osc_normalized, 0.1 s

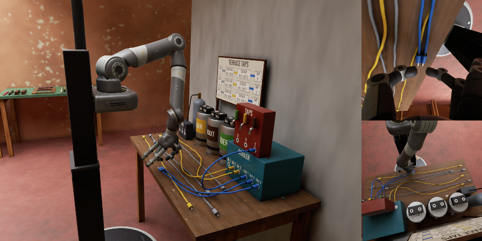R 322 3 72, -15 21 -97, -97 -21 11, 18, tips 0 -22 158, 30 123 159, 0 19 160, -30 125 157. Base. Camera -150 -1258 696, 40 87 -28, 91 -41 2

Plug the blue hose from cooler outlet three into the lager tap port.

[0.011, -0.026, -0.037, -0.006, -0.013, -0.014, 0.76, 0.000, 0.000, 0.000, 0.000, 0.000, 0.000, 0.000, 0.000, 0.000, 0.000, 0.000, 0.000, 0.000, 0.000, 0.000]
